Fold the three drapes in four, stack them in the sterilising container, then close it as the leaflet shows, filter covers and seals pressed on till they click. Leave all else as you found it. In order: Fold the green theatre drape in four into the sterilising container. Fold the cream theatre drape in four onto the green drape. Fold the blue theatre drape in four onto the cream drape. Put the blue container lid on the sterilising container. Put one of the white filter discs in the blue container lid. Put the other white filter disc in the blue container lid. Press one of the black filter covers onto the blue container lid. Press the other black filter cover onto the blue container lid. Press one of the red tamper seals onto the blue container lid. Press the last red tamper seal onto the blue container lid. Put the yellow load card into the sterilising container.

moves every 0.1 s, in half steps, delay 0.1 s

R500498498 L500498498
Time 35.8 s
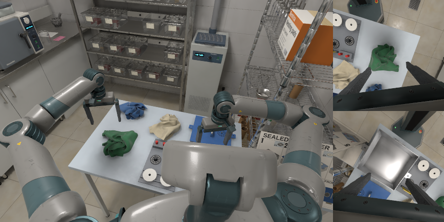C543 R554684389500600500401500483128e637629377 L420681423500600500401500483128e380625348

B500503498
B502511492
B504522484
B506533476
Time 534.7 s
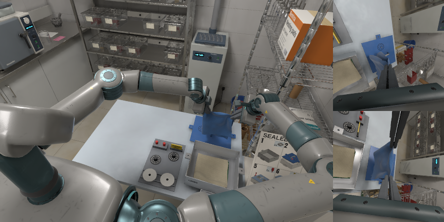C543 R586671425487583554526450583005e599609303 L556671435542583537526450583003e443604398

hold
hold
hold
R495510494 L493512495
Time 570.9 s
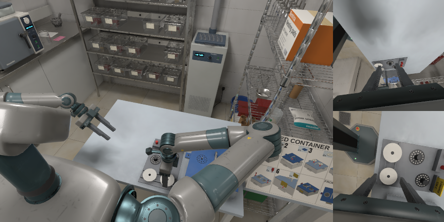C543 R502720366500600500524500597084e579623348 L428692410569570483524500597050e304628391

R502536498
R500524498
R500514498500500500500
hold
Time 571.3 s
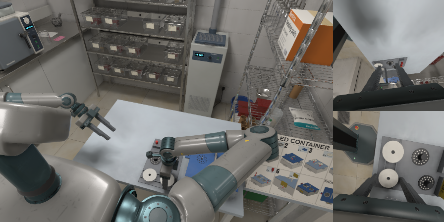C543 R502726366500600500524500597084e579627348 L428692410569570482524500597050e304628391

hold
hold
hold
R500498498500500500497
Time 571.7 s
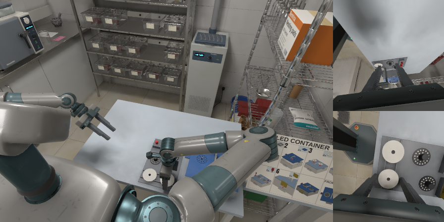C543 R502727366500600500524500597084e579628348 L428692410569570482524500597050e304628391

R500498498500500500496
hold
R502498498500500500497
hold
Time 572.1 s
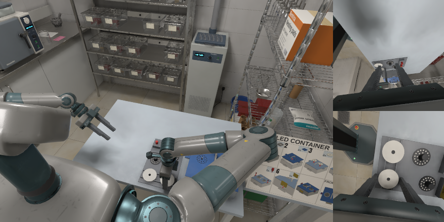C543 R502727366500600500524500597077e579628348 L428692410569570482524500597050e304628391

R502498498500500500497
hold
R500498498500500500497
hold
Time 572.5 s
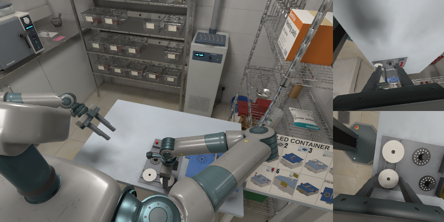C543 R502727366500600500524500597071e579628348 L428692410569570482524500597050e304628391

R500498498500500500497
hold
hold
R500500498500500500496
R500500498500500500509
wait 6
R500486498
R500474498502502500500e504478500
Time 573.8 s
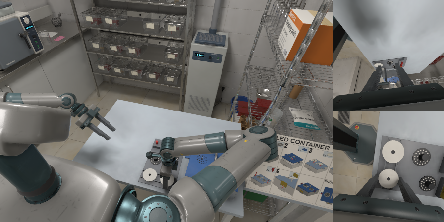C543 R502727366500600500524501597071e579628348 L428692410569570482524500597050e304628391

R500464498
R502456498
R506434499
R512410501
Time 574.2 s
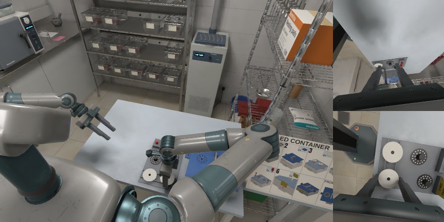C543 R502722366500600500525500597071e579624348 L428692410569570482524500597050e304629391

R516394502e518418474
R522390502
R541412504
R563438504
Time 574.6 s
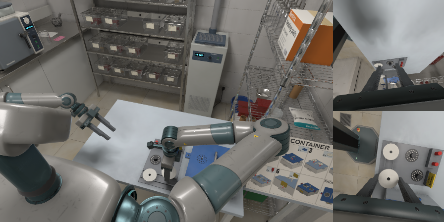C543 R504707367500600501525499597071e582613344 L428692410569570482524500597050e304629391

R581460506
R591470507
R593474507
R593474507e536488416
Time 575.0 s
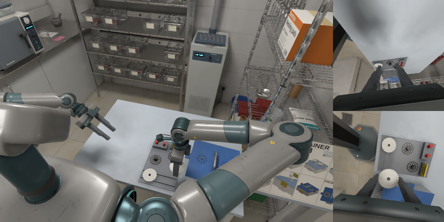C543 R515699368500600500525500597071e589608332 L428692410569570482524500597050e304629391

R591474507
R591474509
R595480511
R599488510
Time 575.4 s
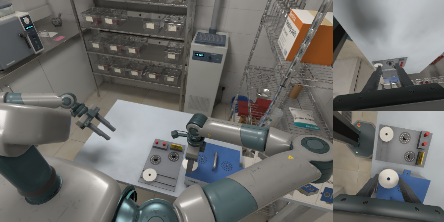C543 R530695370500600500525500597071e595607318 L428692410569570482524500597050e304629391

R604496512
R606498512
R606498514e513508448
R606498514e510506455
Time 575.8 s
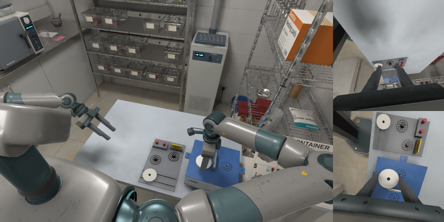C543 R546694372499600500525500597071e598609307 L429692410569570483524500597050e304629391

R606498514e508506461
R602500512e507510467
R587506510e504506478
R571516505
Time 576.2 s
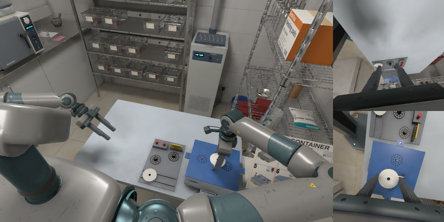C543 R563694375499600500525500597071e600610299 L429692410569570483524500597050e304629391

R557522503
R548524501
R532528499
R518532498
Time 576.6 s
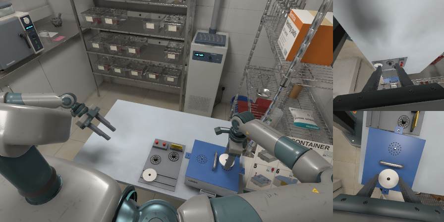C543 R573697376500600500525500597071e600611296 L429692410569571483524500597050e304629391

R506534497
R502534498
R500524498
R498514498
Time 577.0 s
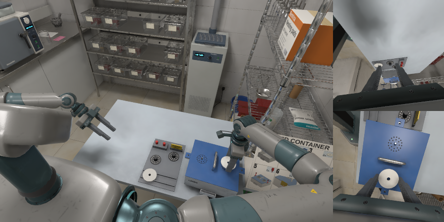C543 R576702376500600500525500597071e601613297 L429692410569571483524500597050e304629391

hold
hold
hold
hold
hold
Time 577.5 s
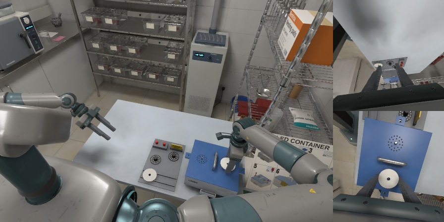C543 R576704376500600500525500597071e601614297 L429692410569571483524500597050e304629391

hold
R498496500
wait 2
R498498498
R496500498
R496502496
R496504498
R498506498
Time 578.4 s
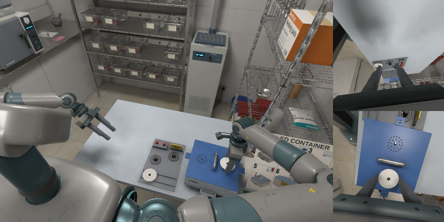C543 R575705376500600500525500597071e601614297 L429692410569571483524500597050e304629391

R498508498
R500508498
R498510498
R498508498
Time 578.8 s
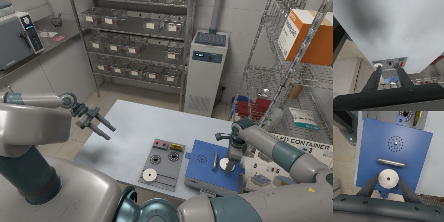C543 R575706376500600500525500597072e600614298 L429692410569571483524500597050e304629391

hold
hold
hold
R498498498500500500513
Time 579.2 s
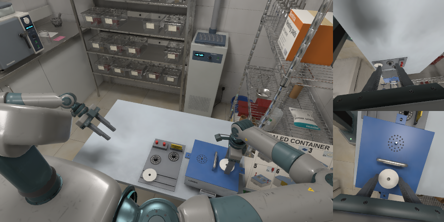C543 R575707376500600500525500597072e600615298 L429692410569571483524500597050e304629391

hold
hold
hold
R500498498
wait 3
R498468498
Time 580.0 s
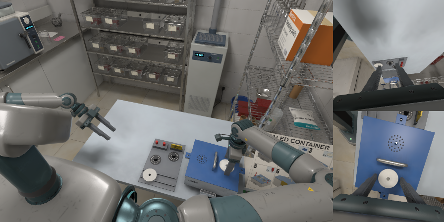C543 R575707376500600500525500597085e600615298 L429692410569571483524500597050e304629391

R496440496
R483430496
R471440495
R459452494e497478510
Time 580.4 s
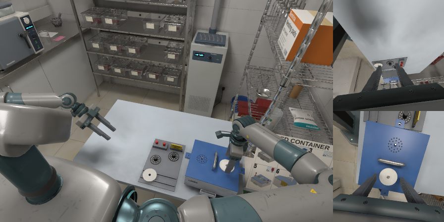C543 R575701376500600500525500597085e601613296 L429692410569571482524500597050e304629391

R451460497
R433472496
R415486494
R399494492
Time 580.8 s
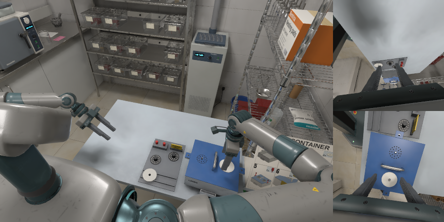C543 R567694375500600500525500597085e600610298 L429692410569571482524500597050e305628391

R393500492e488486557
R391500493e486484562
R391500493e481482570
R391500491
